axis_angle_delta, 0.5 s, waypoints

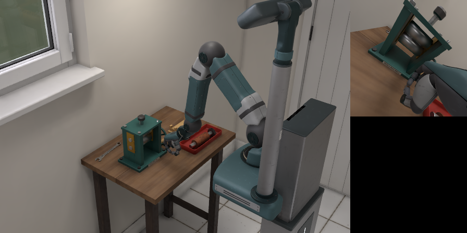R 522 -48 48, 0 0 -100, 99 -13 0, 2, tips 18 34 106, 19 57 108, 6 44 63. Base. Camera -555 1240 1266, 54 -66 -52, -77 -64 0

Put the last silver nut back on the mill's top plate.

position: 0.0 0.1 11.4; rotation: -0.02 1.00 -0.05 0.1; gripper: 0.0; thumb: 0.0 0.3 -0.2; index: 0.0 -0.4 -0.3; middle: 0.0 0.0 0.0
base: 0.0 0.0 0.0
